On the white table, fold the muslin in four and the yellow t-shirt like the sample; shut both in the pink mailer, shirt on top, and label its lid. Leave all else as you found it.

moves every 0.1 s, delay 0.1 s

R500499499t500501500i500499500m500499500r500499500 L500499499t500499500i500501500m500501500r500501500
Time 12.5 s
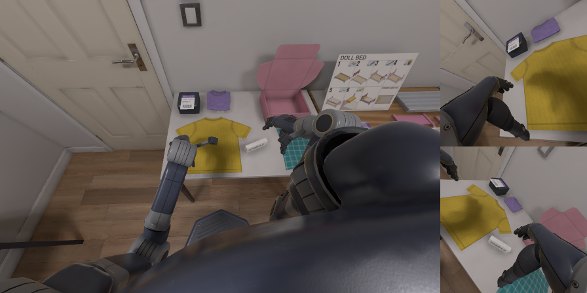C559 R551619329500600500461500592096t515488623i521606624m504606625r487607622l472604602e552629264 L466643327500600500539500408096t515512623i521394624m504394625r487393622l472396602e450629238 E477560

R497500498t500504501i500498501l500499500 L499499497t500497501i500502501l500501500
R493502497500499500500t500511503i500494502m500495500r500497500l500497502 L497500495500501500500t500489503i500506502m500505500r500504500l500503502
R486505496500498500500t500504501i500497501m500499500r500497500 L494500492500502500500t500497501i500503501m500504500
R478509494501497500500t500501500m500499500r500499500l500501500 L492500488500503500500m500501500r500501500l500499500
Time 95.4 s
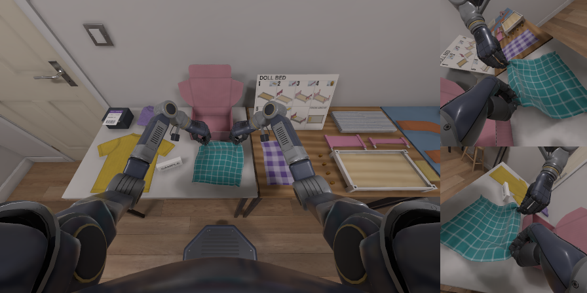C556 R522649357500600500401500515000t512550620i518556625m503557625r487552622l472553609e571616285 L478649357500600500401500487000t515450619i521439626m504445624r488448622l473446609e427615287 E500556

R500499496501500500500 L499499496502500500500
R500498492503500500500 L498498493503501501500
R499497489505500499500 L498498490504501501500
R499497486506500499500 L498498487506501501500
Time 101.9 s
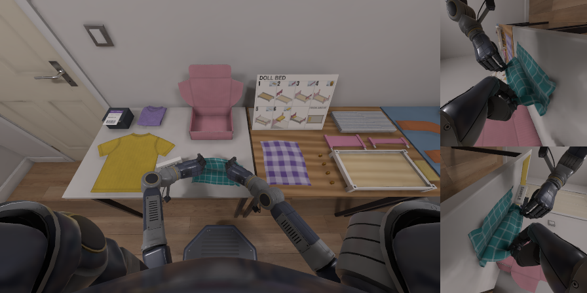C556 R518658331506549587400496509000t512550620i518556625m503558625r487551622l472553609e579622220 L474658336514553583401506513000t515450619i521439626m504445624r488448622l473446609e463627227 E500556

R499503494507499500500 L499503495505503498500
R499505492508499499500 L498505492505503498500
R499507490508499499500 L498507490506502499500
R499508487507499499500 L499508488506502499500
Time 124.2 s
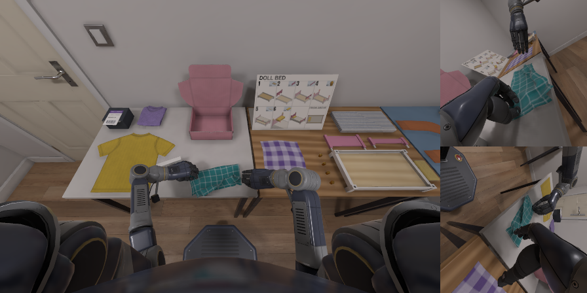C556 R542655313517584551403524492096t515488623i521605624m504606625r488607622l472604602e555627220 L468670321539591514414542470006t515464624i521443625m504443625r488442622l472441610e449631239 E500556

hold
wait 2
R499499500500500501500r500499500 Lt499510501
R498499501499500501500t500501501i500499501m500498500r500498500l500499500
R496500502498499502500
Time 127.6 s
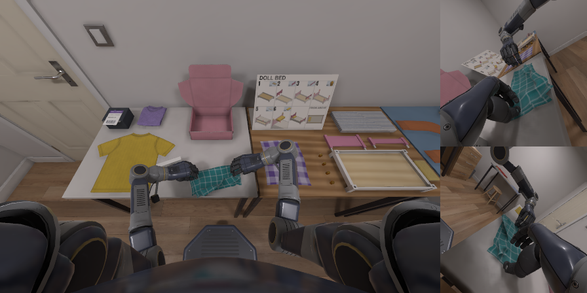C556 R523665324463593505409465477041t515518624i521573625m504574625r488575622l472577609e549630258 L468670321539591514414542470005t515463624i521443625m504443625r488442622l472441610e449631239 E500556

R500507499t500499500i500502500m500501500
R500505499m500501500 Lt498508502
R500503499i500502500
Rt500499500 Lt498508501
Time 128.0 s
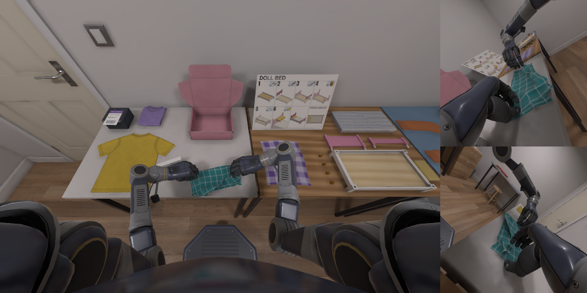C556 R522668324463593505409466477039t515520624i521574625m504574625r488575622l472577609e550630257 L468670321539591514414542470005t515463624i521443625m504443625r488442622l472441610e449631239 E500556

hold
R500500500
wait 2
R499500499
R497500498 Lt499508502
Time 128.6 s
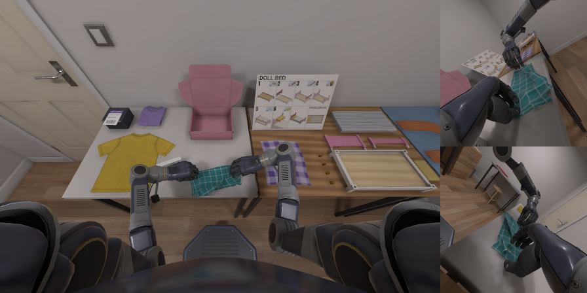C556 R523669324464593505409466477040t515519624i521574625m504574625r488575622l472577609e550630257 L468671321539591514414542470005t515463624i521443625m504443625r488442622l472441610e449631239 E500556

R496500498500499500500
R495500497
R493500496
R492500496
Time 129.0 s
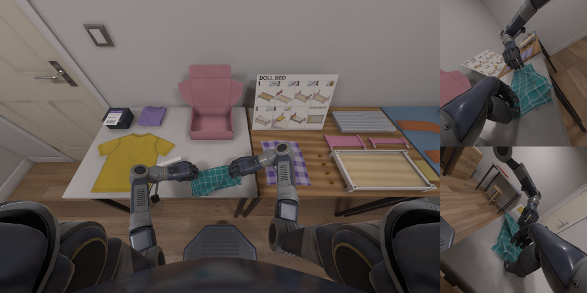C556 R521669323464593505409466477040t515519624i521574625m504574625r488575622l472577609e549630257 L468671321539591514414542470005t515463624i521443625m504443625r488442622l472441610e449631239 E500556

R491499496
R489499495
R488499495 Lt499507502
R488498495
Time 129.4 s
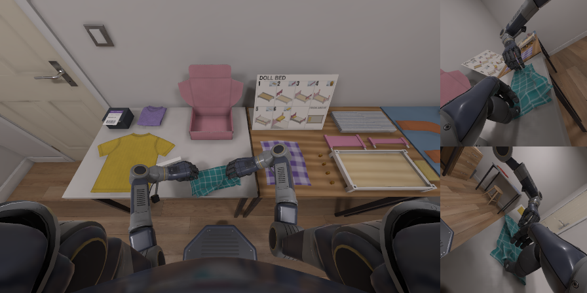C556 R517669321464593505409466476040t515519624i521574625m504574625r488575622l472577609e549630254 L468671321539591514414542470005t515463624i521443625m504443625r488442622l472441610e449631239 E500556

R490496495
R492493496
R494491495
R496492492
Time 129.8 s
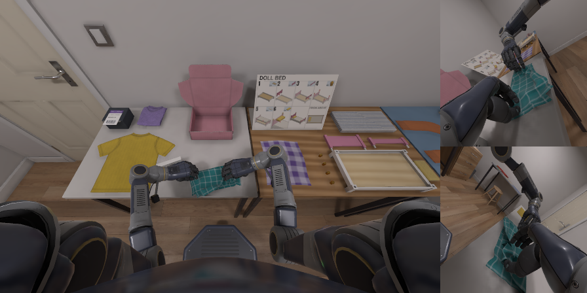C556 R513667320464593505409466477040t515519624i521574625m504574625r488575622l472577609e549631252 L468671321539591514414542470005t515463624i521443625m504443625r488442622l472441610e449631239 E500556

R498494489 Lt499508502
R499497487
R499500487
R500503488
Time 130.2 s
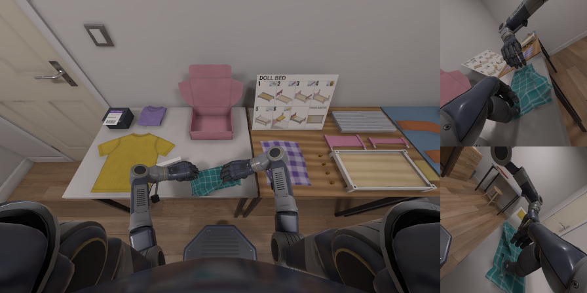C556 R511664315464593505409466477040t515519624i521574625m504574625r488575622l472577609e550631248 L468671321539591514414542470005t515463624i521443625m504443625r488442622l472441610e449631239 E500556

R500506489
R500507488
R500506488
R500504489
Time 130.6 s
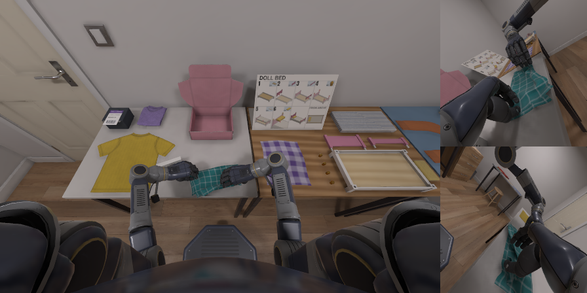C556 R511667310464593505409466477040t515519624i521574625m504574625r488575622l472577609e551631243 L468671321539591514414542470005t515463624i521443625m504443625r488442622l472441610e449631239 E500556

R501502488
R502499488
R502496491
R503492495
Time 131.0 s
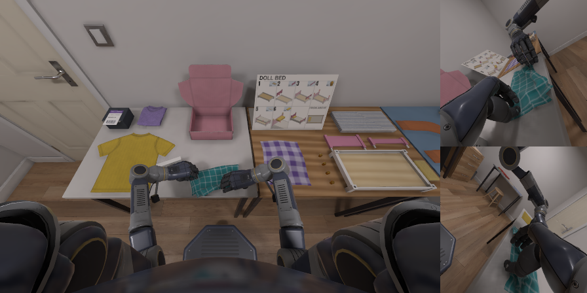C556 R512668306464593505409466477040t515519624i521574625m504574625r488575622l472577609e552631238 L468671321539591514414542470005t515463624i521443625m504443625r488442622l472441610e449631239 E500556

R503488497
R503486498
R504486498 Lt499509502
R504487499
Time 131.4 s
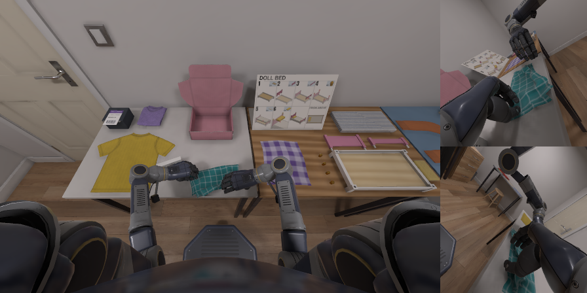C556 R513663304464593505409466477040t515519624i521574625m504574625r488575622l472577609e553631237 L468670321539591514414542470005t515463624i521443625m504443625r488442622l472441610e449631239 E500556

R504488500
R504489502
R504489502
R504489503
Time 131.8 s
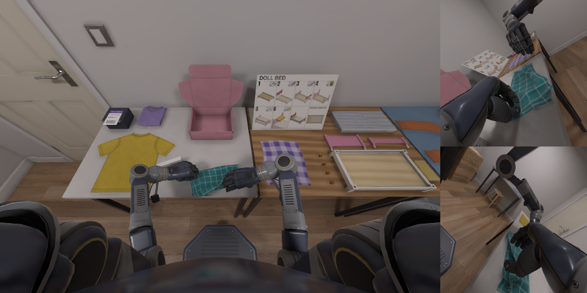C556 R515658304464593505409466477040t515519624i521574625m504574625r488575622l472577609e552631238 L468670321539591514414542470005t515463624i521443625m504443625r488442622l472441610e449631239 E500556

R504490503
R503491503
R502493503
R502494503
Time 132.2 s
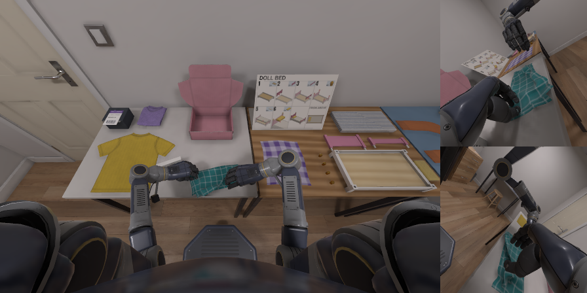C556 R516653306464593505409466477040t515519624i521574625m504574625r488575622l472577609e551631241 L468670321539591514414542470005t515463624i521443625m504443625r488442622l472441610e449631239 E500556

R502496502
R501498500
hold
R500499499 Lt499509501
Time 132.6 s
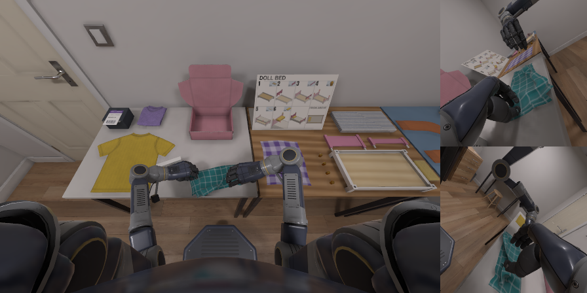C556 R517652307464593505409466477040t515519624i521574625m504574625r488575622l472577609e551631242 L468670321539591514414542470005t515463624i521443625m504443625r488442622l472441610e449631239 E500556

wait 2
R500500500500501499500 Lt499508502
R500499501500502499500t500501500r500499500
R500499502500504499500i500499500m500499500
R501498503499506499500i500500501m501500500r500499500l500499500
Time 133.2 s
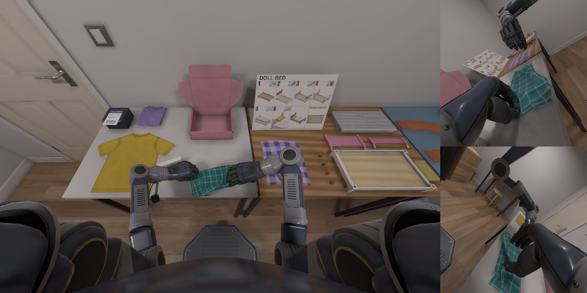C556 R517651307464593505408466478040t515520624i521574625m504574625r488575622l472577609e551631242 L468671321539591514414542470005t515463624i521443625m504443625r488442622l472441610e449631239 E500556

R501498504499509498500t500505500i500498500m500499500
R501497505499511498500t500499500i500499500m500501500r500499500l500499500
R501497506499512498500t500504499i500497499m500498500
R502498507499513497500t500499500i500499500m500501500r500498500l500499500
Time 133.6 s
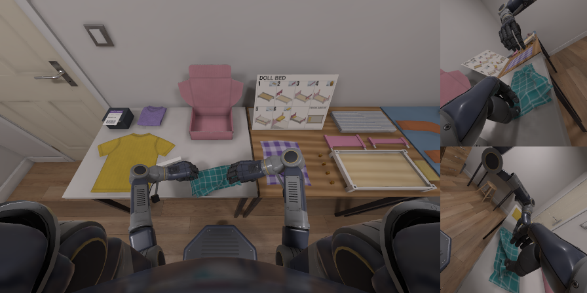C556 R518651309468594508406468490036t515522624i521573625m504574625r488574622l472576609e552631240 L468671321539591514414542470005t515463624i521443625m504443625r488442622l472441610e449631239 E500556

R502498507499514497500t500504500i500498500m500499500
R501498506498514497500t500499500i500499500m500498500l500498500
R501498506498514497500t500504500i500498500m500498500 Lt499507502
R500498506499514497500t500499500i500499500m500498500r500499500
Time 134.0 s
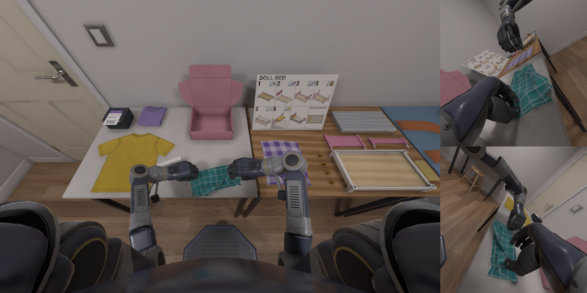C556 R519650313474596512404473511033t515524624i521571625m504573625r488572622l472575609e552631236 L468671321539591514414542470005t515463624i521443625m504443625r488442622l472441610e449631239 E500556

R500499506499514497500t500503500i500499500m500501500
R500499506499514497500t500499500m500498500r500498500l500499500
R500499506499514497500t500503500i500498500m500499500
R500500506499514497500t500499500i500499500m500497500l501498500
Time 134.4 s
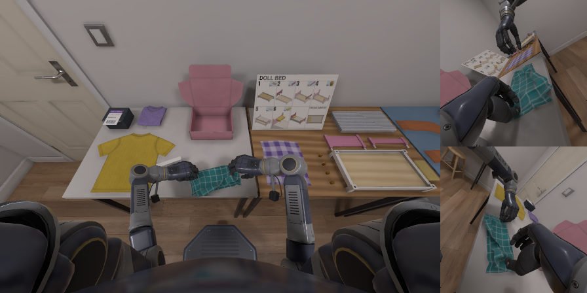C556 R519650316481597514408478532031t515525624i521570625m504572625r488571622l472574609e553630232 L468671321539591514414542470005t515463624i521443625m504443625r488442622l472441610e449631239 E500556

R500500506498514497500t500503500i500499500m499500500 Lt499508502
R499500505498513497500t500499500m500498500r499499500
R499499505498513498500t500503500i500498500m501500500l500499500
R499500505498514499500t500499500i500499500m500498500r500499500
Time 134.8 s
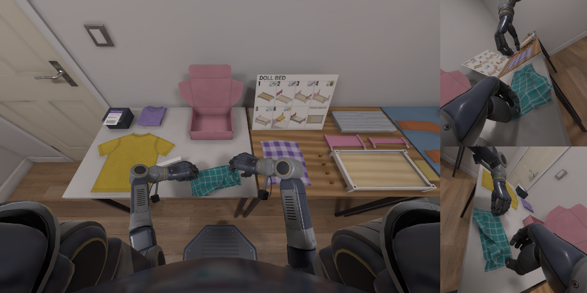C556 R520650319489598514416483551028t515526624i521569625m504570625r488570622l473572609e555630230 L468670321539591514414542470005t515463624i521443625m504443625r488442622l472441610e449631239 E500556

R500501505498514500500t500503500i500499500m500499500
R500502505498514500500t500499500m500501500r500499500l500499500
R499503505497514499500m500499500
R499503505497514499500t500499500m500501500r500499500l500499500
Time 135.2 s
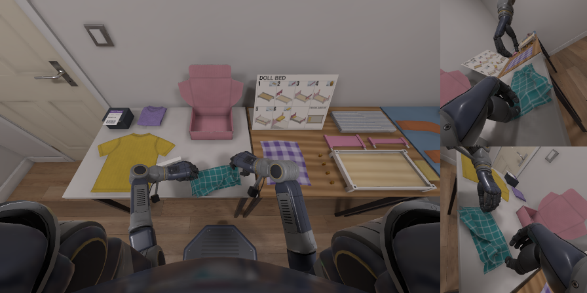C556 R520650321492599513428486568025t515528624i521567625m504569625r488569622l473571609e556629228 L468670321539591514414542470005t515463624i521443625m504443625r488442622l472441610e449631239 E500556

R499503506498514500500t500504500i500498500m500499500l500499500
R499504505498514500500t500501500i500499500m500498500r500499500l500499500 Lt499509501
R499505504497514499500t500504500i500498500m500498500
R499505505497514499500t500499500i501500500m500498500r500499500l500499500
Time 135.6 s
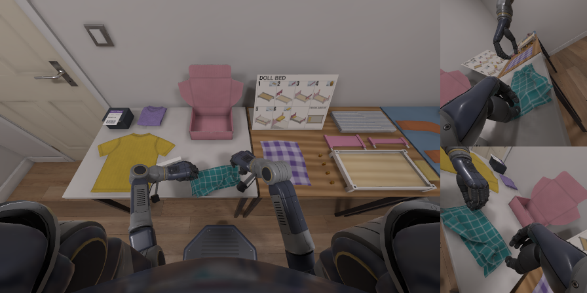C556 R519652324495599510445489583023t515529624i521566625m504568625r487568622l472570609e556629229 L468670321539591514414542470005t515463624i521443625m504443625r488442622l472441610e449631239 E500556

R499505505498514499500i501500500
R498506504498514499500t500499500i500501500m500501500r500499500l500499500
R498505504498513500500t500499500i499500500m500499500
R498505503498511500500m500501500l500499500
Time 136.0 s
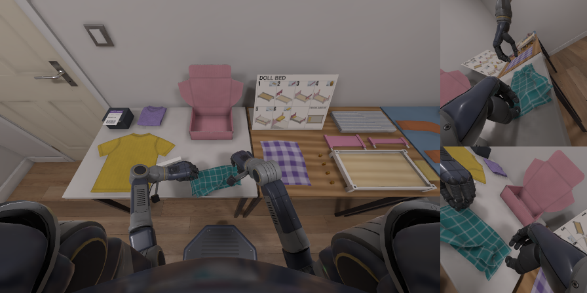C556 R519655326499600506463494593023t515528624i522566625m504566625r487567622l472569609e557630231 L468671321539591514414542470006t515463624i521443625m504443625r488442622l472441610e449631239 E500556

R499505502498509500500t500504500i500498500m500499500 Lt499508502
R499503502498508500500t500499500i500501500m500501500
R499502501499505499500t500504500i500498500m500499500
R499501500499503499500t500498500i500501500 Lt499507502
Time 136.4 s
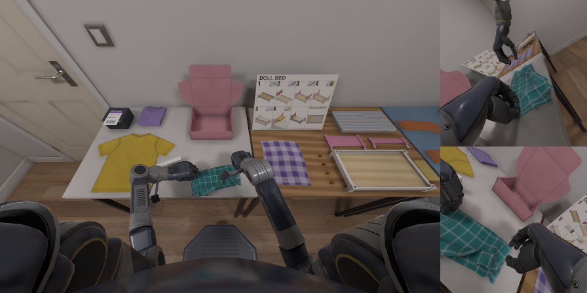C556 R519657327499600503478497597021t515530624i521565625m504566625r487566622l472568609e556630233 L468671321539591514414542470005t515463624i521443625m504443625r488442622l472441610e449631239 E500556

Rt500499500i501500500
R500500499i500501500
hold
hold
R498502500
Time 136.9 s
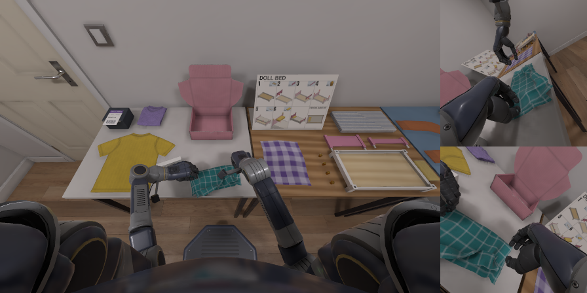C556 R518657328500600502480498598022t515528624i521566625m504566625r487566622l472568609e556630234 L468671321539591514414542470005t515463624i521443625m504443625r488442622l472441610e449631239 E500556

R495504500 Lt498508502
R492507500
R491509501
R491510501501500501500
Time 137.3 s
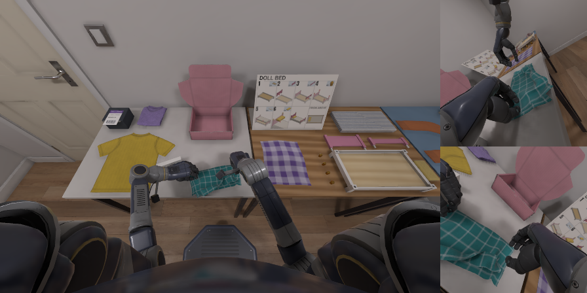C556 R516659328500600502480498598022t515528624i521566625m504566625r487566622l472568609e556630235 L468671321539591514414542470005t515463624i521443625m504443625r488442622l472441610e449631239 E500556

R493511500
R496512500 Lt499508502
R498512500
R499512499
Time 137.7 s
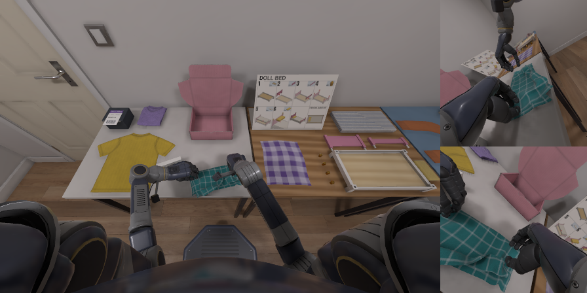C556 R513664328499600503480497598022t515528624i521566625m504566625r487566622l472568609e557630235 L468671321539591514414542470005t515463624i521443625m504443625r488442622l472441610e449631239 E500556

R500512499
R500511499
R500508499
hold
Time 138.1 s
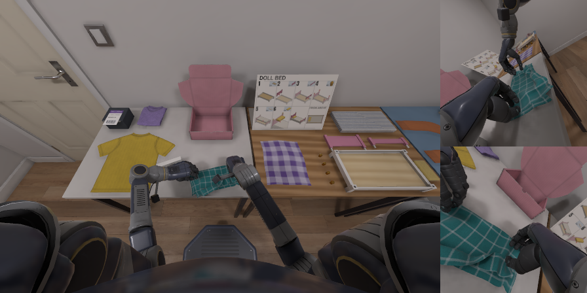C556 R513669328499600503480497598022t515528624i521566625m504566625r487566622l472568609e557630234 L468670321539591514414542470005t515463624i521443625m504443625r488442622l472441610e449631239 E500556

hold
R500500500
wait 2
Rt500499501
R500500499
R500501499
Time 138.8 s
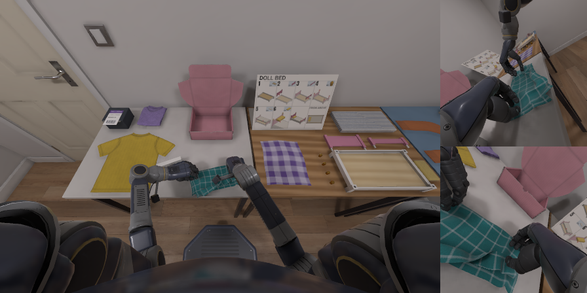C556 R513670328499600503480497598023t515528624i521566625m504566625r487566622l472568609e557630234 L468670321539591514414542470005t515463624i521443625m504443625r488442622l472441610e449631239 E500556

Lt499509502
R500501499
R500501500
R500501500
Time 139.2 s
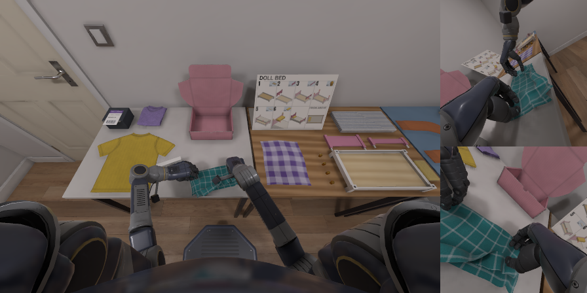C556 R513671328499600503480497598023t515528625i521566625m504566625r487566622l472568609e557630234 L468670321539591514414542470005t515463624i521443625m504443625r488442622l472441610e449631239 E500556

R500501500t500501499
hold
R500502498t500498499i500502500m500502500r500502500l500502500
R501501497t500497500
R501501497t500494500i500504500m500504500r500504500l500504500
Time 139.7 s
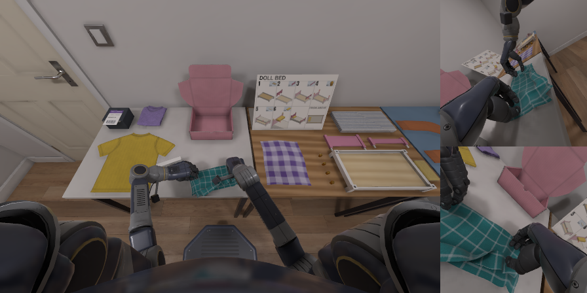C556 R513671328499600503480497598024t515528624i521567625m504567625r487567622l472569609e557630234 L468670321539591514414542470005t515463624i521443625m504443625r488442622l472441610e449631239 E500556

R501502497t500493500
R501502496t500490500i500505500m500505500r500505500l500505500
R500502496t500490501
R500502496t500489501i500505500m500505500r500505500l500505500
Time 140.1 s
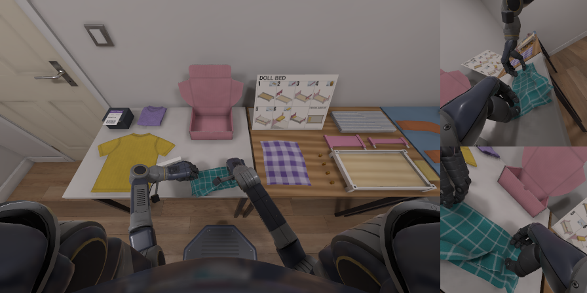C556 R513671327499600503480497598034t515523623i521572625m504571625r487572622l472574609e557630232 L468670321539591514414542470005t515463624i521443625m504443625r488442622l472441610e449631239 E500556

R501502496t500490501 Lt499509501
R501503496t500489500i500504500m500505500r500504500l500505500
R501503495t500490500i500503500m500503500
R501503495t501489500i500504500m500504500r500504500l500505500
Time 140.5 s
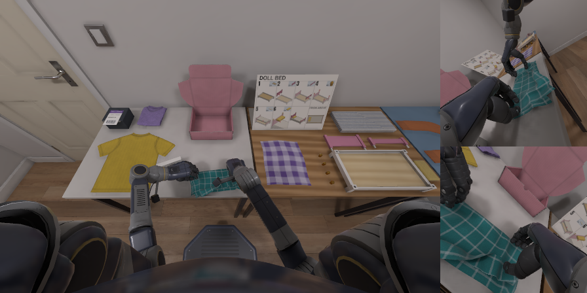C556 R513671326499600503480497598047t515515624i521576625m504577625r487577622l472579609e558630232 L468671321539591514414542470005t515463624i521443625m504443625r488442622l472441610e449631239 E500556

R501503495m500503500
R501503495t500491500i500505500m500505500r500505500l500504500
R501502495
R501502496t500492500i500505500m500505500r500505500l500504500 Lt499508502
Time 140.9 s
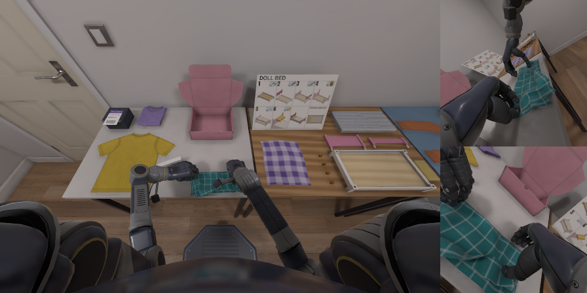C556 R514671325499600502481497598059t516507624i521581625m504582625r487582622l472584609e558629230 L468671321539591514414542470005t515463624i521443625m504443625r488442622l472441610e449631239 E500556

R501502496m500503500
R501502496t499493500i500505500m500504500r500505500l501503500 Lt499506502i500501500r500503500l500502500
R501502495m500503500l501502500 Lt500498500i500503499m500501500r500506500l500506500
R501502495t499493500i500505500m500505500r500505500l501502500 Lt501492498i500506498m500502499
